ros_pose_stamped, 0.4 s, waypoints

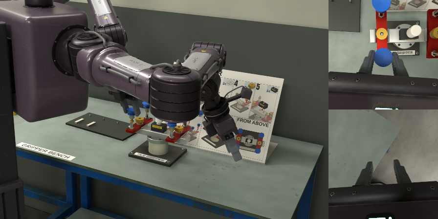R 394 -404 182, 37 -20 -91, -49 -87 0, 43. L 382 38 166, 38 12 -92, 30 -95 0, 35. Base. Camera -486 -1145 714, 61 71 -35, 77 -64 3
right_pose: {position: {x: 0.3936, y: -0.4041, z: 0.1823}, orientation: {x: 0.945, y: -0.245, z: 0.210, w: 0.053}}
right_gripper: {position: 0.0433}
left_pose: {position: {x: 0.3816, y: 0.0380, z: 0.1660}, orientation: {x: -0.968, y: -0.148, z: -0.201, w: 0.033}}
left_gripper: {position: 0.0354}
base: {forward: 0.0000, left: 0.0000, turn_left: 0.000}

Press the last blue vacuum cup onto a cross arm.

right_pose: {position: {x: 0.3931, y: -0.4042, z: 0.1827}, orientation: {x: 0.945, y: -0.245, z: 0.211, w: 0.054}}
left_pose: {position: {x: 0.3805, y: 0.0383, z: 0.1608}, orientation: {x: -0.968, y: -0.148, z: -0.202, w: 0.033}}
left_gripper: {position: 0.0255}
base: {forward: -0.0001, left: 0.0000, turn_left: 0.000}
